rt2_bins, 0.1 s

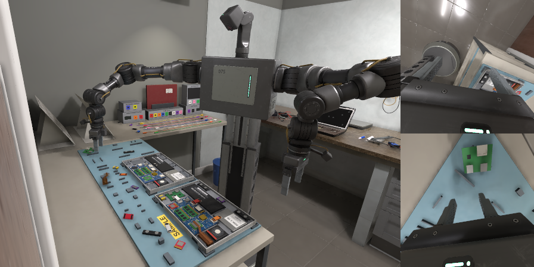R 368 -675 64, -7 -10 -99, -87 -48 11, 52. L 397 338 159, 0 0 -100, 97 -26 0, 110. Base. Camera 1182 363 570, -85 -42 -32, -46 89 5

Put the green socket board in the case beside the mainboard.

0 127 116 126 128 128 122 134 128 128 128 128 128 128 0 128 128 128
